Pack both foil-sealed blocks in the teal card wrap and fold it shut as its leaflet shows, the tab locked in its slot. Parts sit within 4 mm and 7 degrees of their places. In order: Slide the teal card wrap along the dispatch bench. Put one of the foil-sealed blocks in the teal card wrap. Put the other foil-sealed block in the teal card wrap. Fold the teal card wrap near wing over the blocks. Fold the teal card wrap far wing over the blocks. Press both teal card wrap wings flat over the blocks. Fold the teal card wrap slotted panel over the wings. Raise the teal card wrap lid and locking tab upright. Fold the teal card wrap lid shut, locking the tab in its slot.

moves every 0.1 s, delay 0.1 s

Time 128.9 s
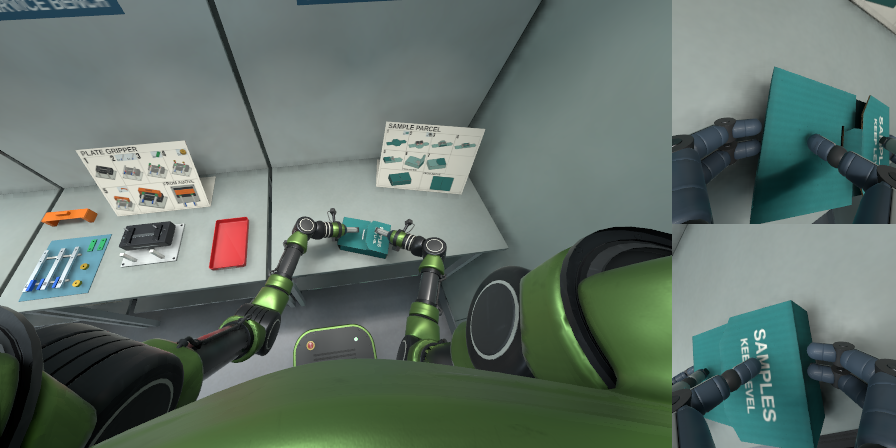C561 R552711354474581552586544475044t500469629i512530631m488530631e551656242 L511713361541582540591462485044t500531629i512470631m488470631e451653260

L503500499
Rt500500501m500498499 Lt500500501
Rt500500501
Rt500499500 Lm500502499
hold
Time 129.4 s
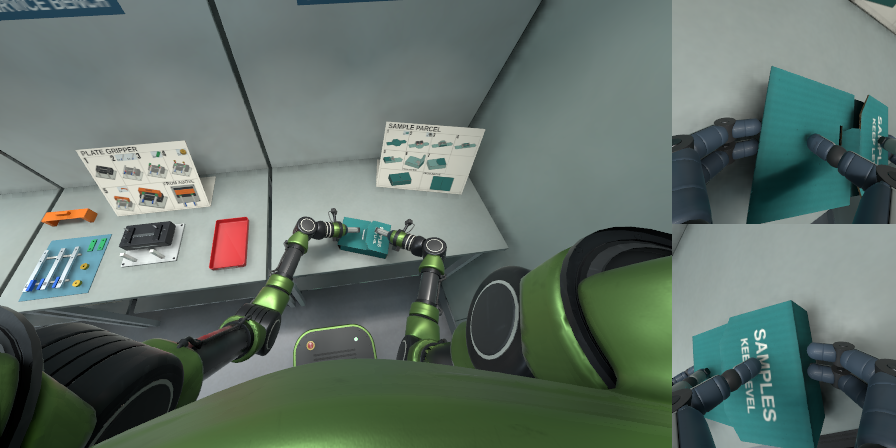C561 R552711354474581552586544475044t500469629i512530631m488530630e551656242 L512713361541582540591462485045t500531630i512470631m488468631e451653260

Lm500503499
hold
Rt500500501m500498500
Lm500504499
hold
Lt500501500
L502501499m500504499
L503501499
L504500499m500505499
L503500499
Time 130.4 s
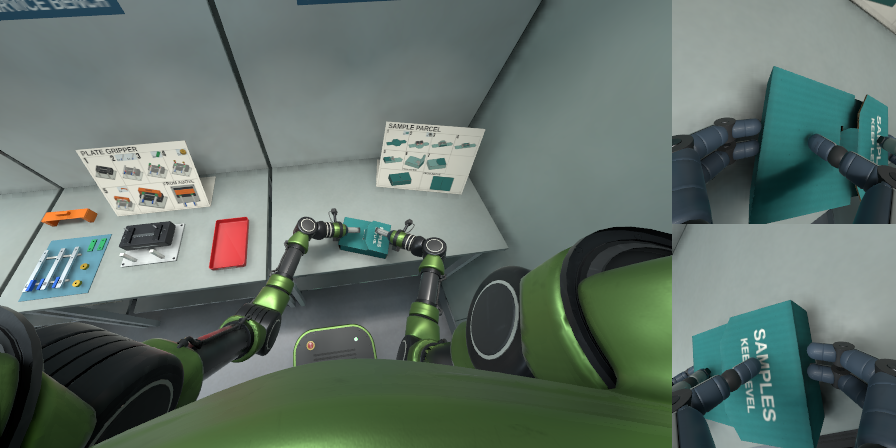C561 R552711354474582552586544475044t500469630i512530631m488530630e551656242 L513713361541582540591462485045t500532629i512470631m488470630e451653260

hold
Lt500499500
Lt500498500
hold
Lt500497500
Lm500505500
hold
Rt500500499
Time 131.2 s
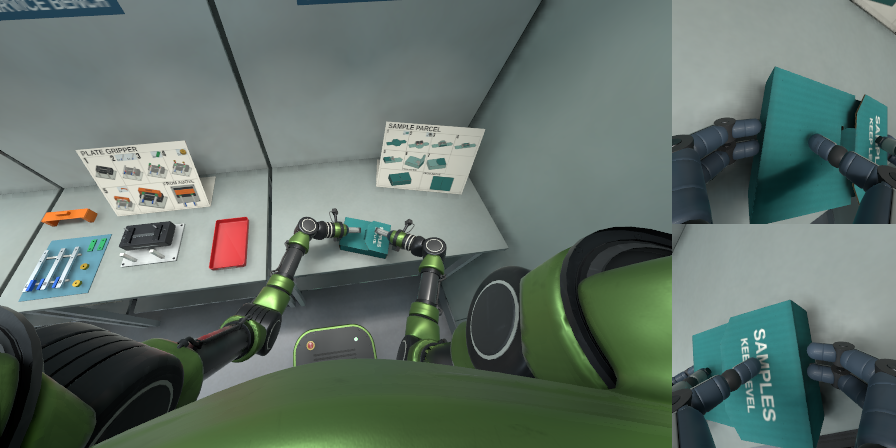C561 R552711354474582551587543475044t500469630i512530631m488530630e551656242 L513713361541582540591462485045t500532630i512470631m488469631e452653260

hold
Lt500497500
R499501499499501498500m500499501 L502500499t500497499
R499502499498501497500 L503500499
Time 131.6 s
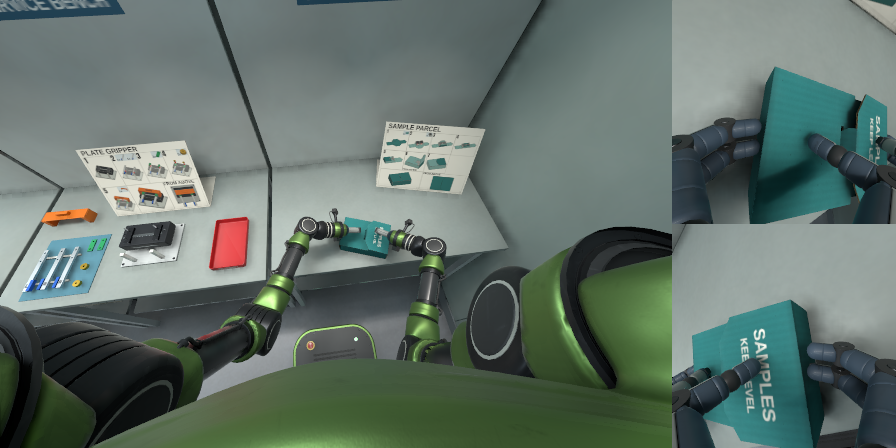C561 R552711354474582551587543475044t500469629i512530631m488530630e551656242 L513713361541582540591462485045t500532630i512470631m488469631e452653260

R498503499498502495500 L504501499t500497499
R499504499498502495500t500501501 L504501499
R499504499 Lm500506499
R499505499499501498500t500500501m500498499
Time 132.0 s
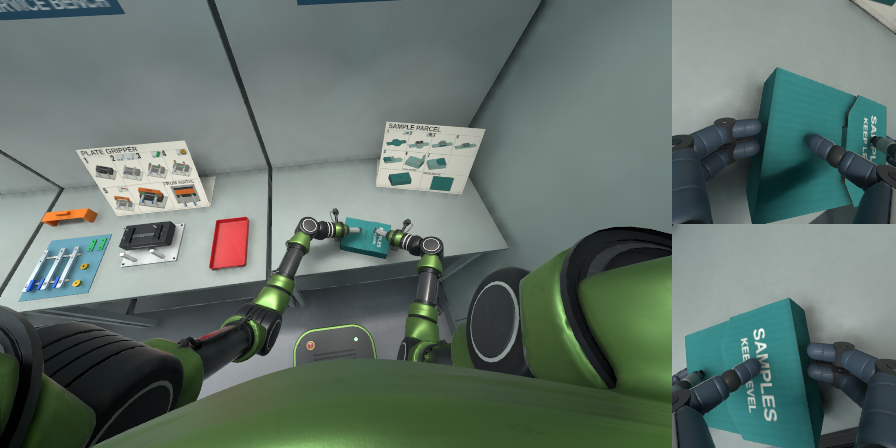C561 R552712354479584550588538472044t500469629i512530631m488530631e551656241 L514713361541582540591462485044t500531629i512470631m488469631e452653260

R499506499 L502501499
R499507499
hold
R499505499
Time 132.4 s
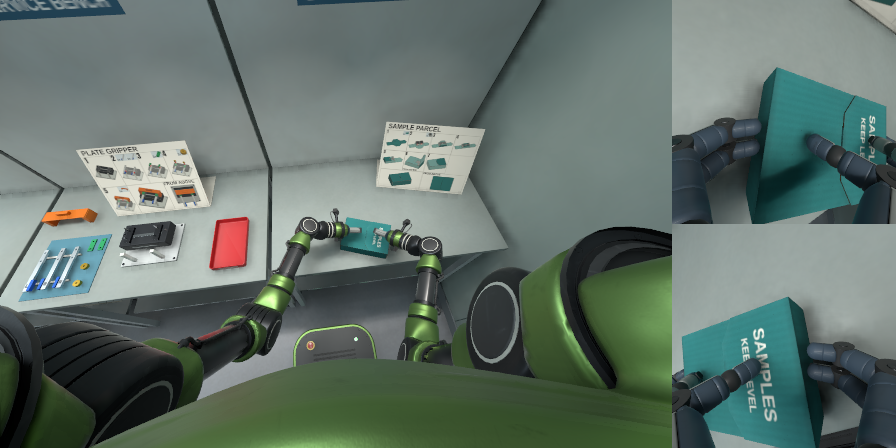C561 R552713354480584550588538472044t500469629i512530631m488530631e551656241 L514713361541582540591462485044t500530629i512470631m488469631e452653261

R499501499500500500500 Lt500499500m500507499
R500497499500499501500
R500491500501499503500
R500487500502498503500t500500501
R500487500502499503500 Lt500499500
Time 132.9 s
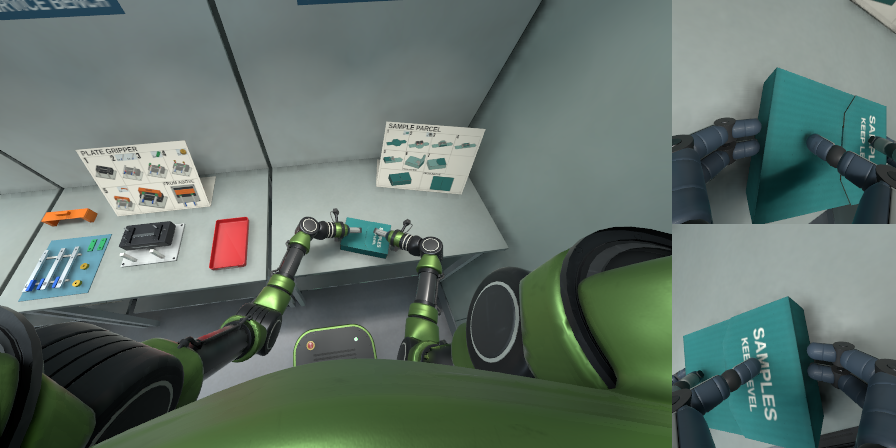C561 R552712353478584550588539472044t500469630i512530631m488531631e551656241 L514713360541582540591462485044t500530629i512470631m488469631e452653260

Rm500497499 Lm500507498
hold
Rt500500499m500496498
Lt500499500
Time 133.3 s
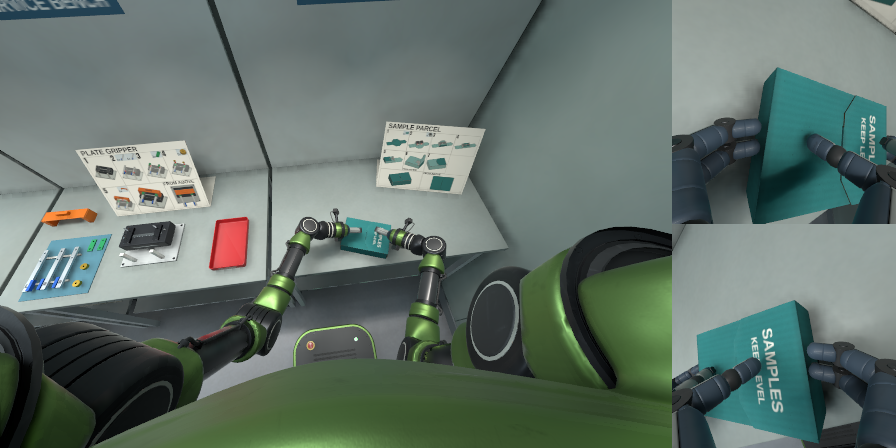C561 R552709353476583551587542474045t500469630i512530631m488532631e551656241 L514713360541582540591462485044t500531629i512470631m488469631e452653260

Rm500495498
hold
Rm500494498 Lm500508498
R502495499t500491510i500509509m500504509 L499497499t500509509i500492508m500499508
R507487498t500486516i500516516m500512518 L495490499t500519518i500488515m500494517
R512475497499501497500t500476514i500521513m500523517 L489480497t500528516i500482513m500483517
R515463497496503493500t500478507i500525507m500528507 L482470491t500529507i500476507m500471509
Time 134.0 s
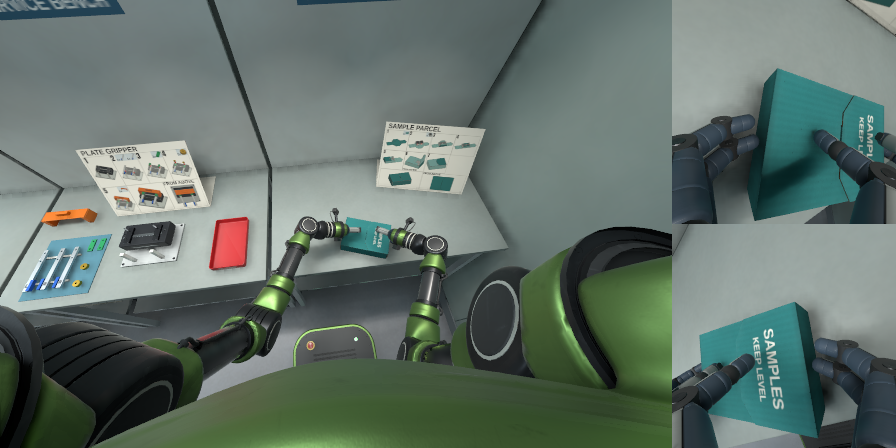C561 R554706353476583551587541474076t500453644i512547645m488546647e551656241 L513711360541582540591462485074t500550646i512456644m488461646e451653259

R516453496494505489500t500473502i500526502m500527500 L478462484t500525500i500472502m500468501
R516448495493506487500t500483501i500515501m500519498 L476459479t500516499i500478501m500475498
R514451495494506487500t500488499i500510499m500510498 L475459476t500508499i500487500
R512459496495505489500 L476459476
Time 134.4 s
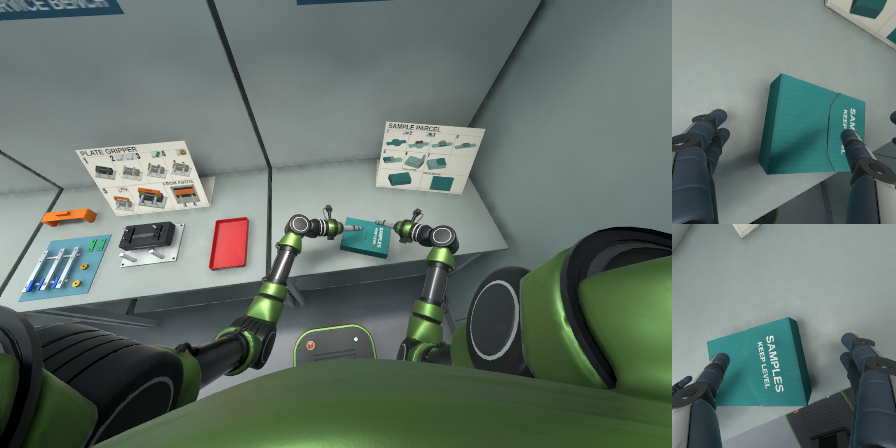C561 R558693352487588547590530468126t500428646i512570647m488572647e550656240 L507700356541582540591462485126t500574646i512428647m488429648e449655253

R509472497496504492500 L478464479i500499500
R505484498 L483470483
R502493499 L488479488
hold
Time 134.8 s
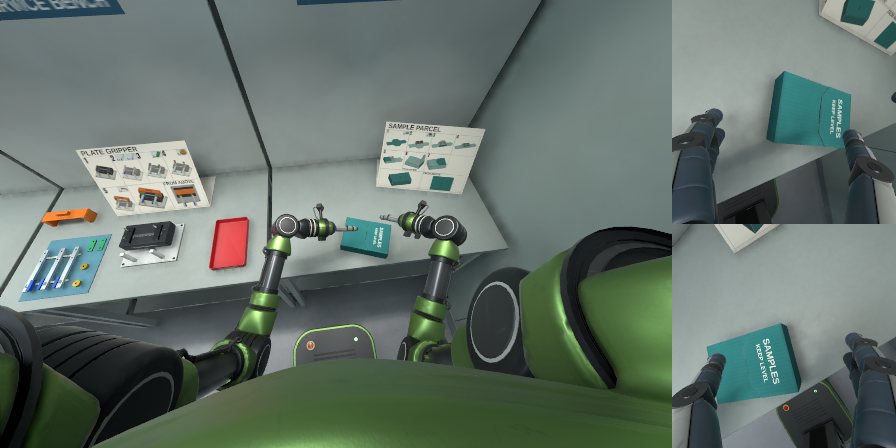C561 R562684351497590543590521463126t500425645i512574647m488574647e551656241 L500689349541582540591462485126t500575646i512426647m488426647e446656245

hold
hold
hold
hold
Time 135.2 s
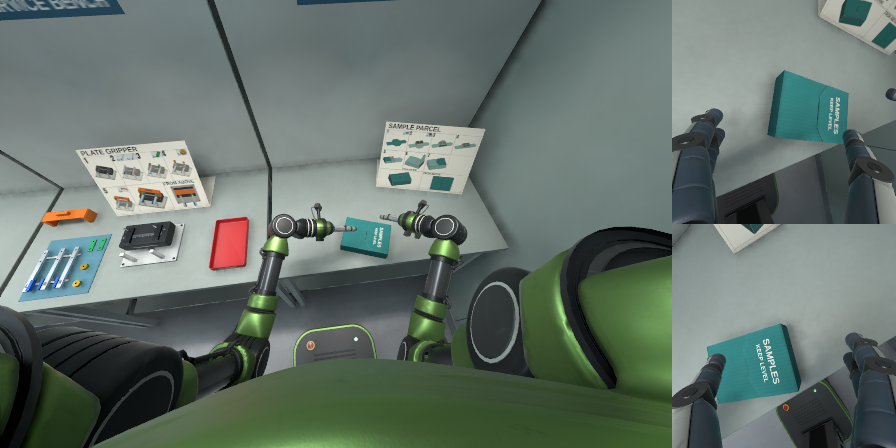C561 R562684352497590543590521463126t500425645i512574647m488574647e551656241 L499687348541582540591462485126t500575646i512426647m488426647e446656244

hold
hold
hold
hold
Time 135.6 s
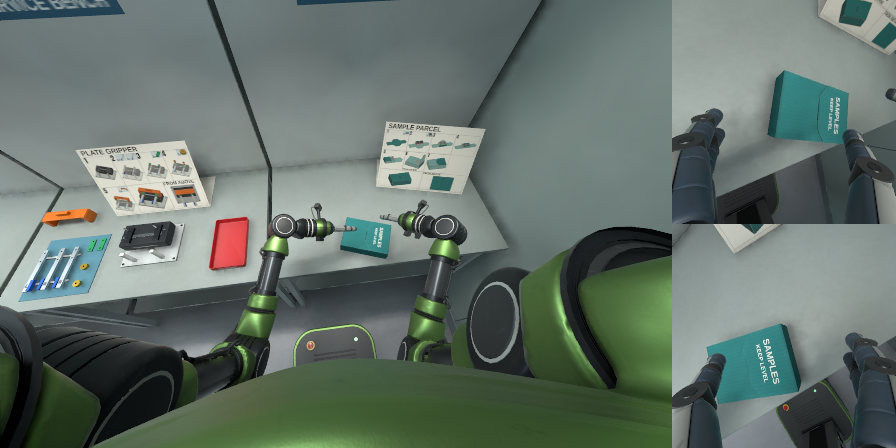C561 R562684351497590543590521463126t500425645i512574647m488574647e551656241 L499687348541582540591462485126t500575646i512426647m488426647e446656244

hold
hold
hold
hold
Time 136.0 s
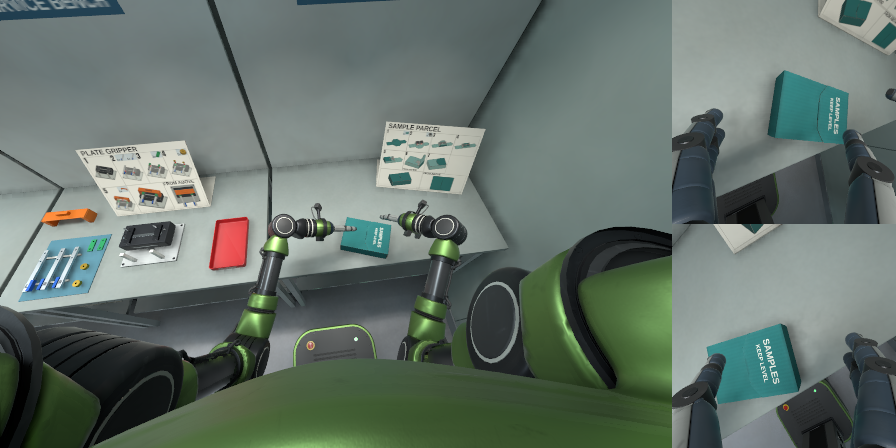C561 R562684351497590543590521463126t500425645i512574647m488574647e551656241 L499687348541582540591462485126t500575646i512426647m488426647e446656244

done
